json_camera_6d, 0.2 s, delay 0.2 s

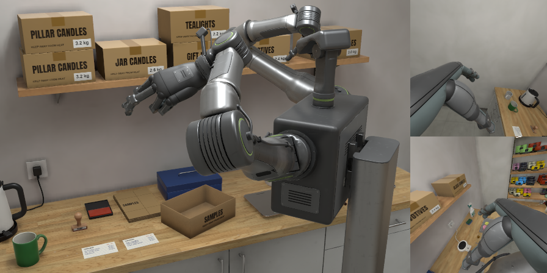R 367 -300 1808, -29 50 82, 89 -16 42, 114, tips 18 -13 147, 28 124 148, 7 125 149, -12 48 79, -26 46 71. L -134 -81 1223, -47 52 71, 77 -15 62, 114, tips 18 13 147, 28 -124 148, 8 -124 149, -12 -48 79, -26 -46 71. Camera 1029, -1 -94 -34
{"right": {"position": [0.367, -0.300, 1.808], "rotation": [-0.341, -0.850, 0.400, 0.894, -0.162, 0.417], "gripper": 0.114, "thumb": [0.018, -0.013, 0.147], "index": [0.028, 0.124, 0.148], "middle": [0.007, 0.125, 0.149], "ring": [-0.012, 0.048, 0.079], "little": [-0.026, 0.046, 0.071]}, "left": {"position": [-0.134, -0.081, 1.223], "rotation": [-0.433, -0.838, 0.333, 0.770, -0.152, 0.620], "gripper": 0.114, "thumb": [0.018, 0.013, 0.147], "index": [0.028, -0.124, 0.148], "middle": [0.008, -0.124, 0.149], "ring": [-0.012, -0.048, 0.079], "little": [-0.026, -0.046, 0.071]}}

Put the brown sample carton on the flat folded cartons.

{"right": {"position": [0.359, -0.299, 1.806], "rotation": [-0.320, -0.815, 0.483, 0.926, -0.161, 0.342], "gripper": 0.109, "thumb": [0.018, -0.007, 0.148], "index": [0.028, 0.116, 0.150], "middle": [0.007, 0.119, 0.149], "ring": [-0.012, 0.048, 0.079], "little": [-0.025, 0.046, 0.071]}, "left": {"position": [-0.135, -0.081, 1.223], "rotation": [-0.433, -0.837, 0.333, 0.770, -0.151, 0.620], "gripper": 0.114, "thumb": [0.018, 0.013, 0.147], "index": [0.028, -0.124, 0.148], "middle": [0.007, -0.124, 0.149], "ring": [-0.012, -0.047, 0.079], "little": [-0.025, -0.046, 0.071]}}
